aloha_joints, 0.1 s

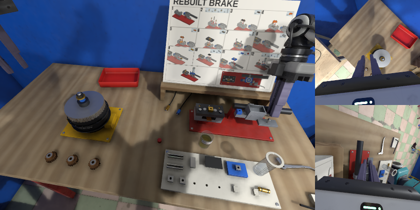R joints 100 42 -116 54 -64 106 -72, 465 -392 94, -46 7 -88, -87 13 47, 9. L joints 123 58 -95 103 -83 108 -92, 456 342 287, 19 18 -97, 71 -71 1, 20. Torso joints 335. Base. Head 0 48. Camera 149 0 482, 67 0 -74, 0 -100 0
[2.142, 1.010, -1.658, 1.797, -1.453, 1.879, -1.604, 0.15, 1.747, 0.738, -2.022, 0.949, -1.122, 1.847, -1.264, 0.07, 0.335, 0.000, 0.000, 0.000, 0.000, 0.836]

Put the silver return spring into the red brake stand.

[2.142, 1.010, -1.658, 1.797, -1.453, 1.879, -1.604, 0.15, 1.740, 0.738, -2.021, 0.953, -1.123, 1.840, -1.261, 0.00, 0.335, 0.000, 0.000, 0.000, -0.001, 0.836]
